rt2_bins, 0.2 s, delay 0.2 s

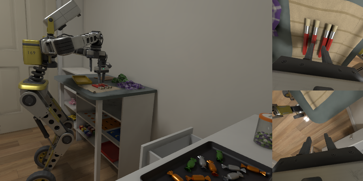R 326 -284 981, 0 0 -100, 100 -1 0, 44. L 408 -1 851, 1 0 -100, -90 -43 -1, 26. Base. Camera 191 -1490 1142, 32 92 -23, 95 -31 7

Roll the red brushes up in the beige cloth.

0 128 128 128 128 128 128 153 129 143 144 128 128 147 165 128 128 128
